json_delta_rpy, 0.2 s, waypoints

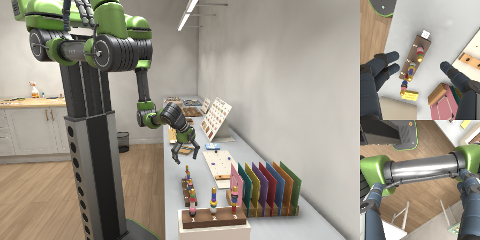R 266 -212 1560, 0 0 -100, 100 0 0, 126, tips 0 -75 146, 12 74 147, -12 74 147. L 470 117 1002, 0 0 -100, 47 88 0, 70, tips 0 44 145, 12 -43 146, -12 -43 145. Base. Camera 983 -590 1437, -59 76 -27, 79 61 -1

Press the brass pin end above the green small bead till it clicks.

{"right": {"position": {"x": 1.4, "y": 0.0, "z": -0.4}, "rotation": {"roll": 0.0, "pitch": 0.1, "yaw": 0.0}}, "left": {"position": {"x": -27.7, "y": 7.6, "z": 50.3}, "rotation": {"roll": 0.0, "pitch": 0.2, "yaw": 0.0}, "thumb": {"thumb_x": 0.0, "thumb_y": -0.7, "thumb_z": -0.2}, "index": {"index_x": 0.0, "index_y": 0.1, "index_z": 0.1}, "middle": {"middle_x": 0.0, "middle_y": 0.5, "middle_z": -0.3}}, "base": {"forward": 0.1, "left": 0.0, "turn_left": 0.0}}
